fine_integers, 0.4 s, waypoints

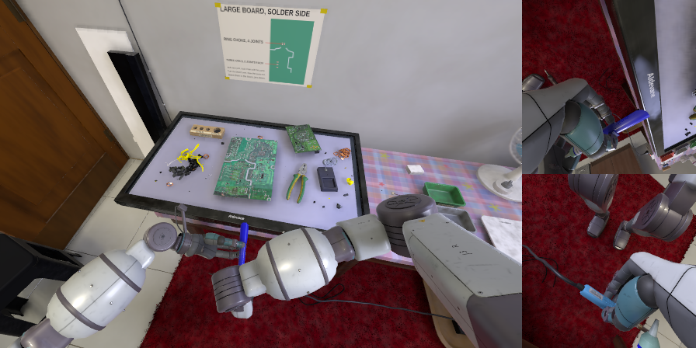R 375 41 520, 65 -10 -76, -75 10 -65, 13, tips 19 42 152, 29 75 154, 6 77 155. L 470 71 620, -6 -100 1, -2 1 100, 19, tips 21 -40 153, 30 -80 154, 6 -78 155. Base. Head 0 52. Camera 229 0 1323, 62 0 -78, 0 -100 0
37515,4102,51958,-16938,19524,-7299,1286,1858,4236,15245,2853,7462,15412,594,7663,15502,47042,7144,62041,15632,-574,-310,1889,2134,-3957,15253,2986,-7988,15450,609,-7784,15490,0,0,0,-12,9019

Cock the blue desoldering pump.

38951,4035,51977,-16882,19523,-7224,0,2405,7138,14137,2880,5442,14624,685,6649,15106,47057,7061,61363,15667,-571,-294,438,2144,-5280,14852,2965,-7161,15233,574,-7169,15290,-8,0,0,-9,9018
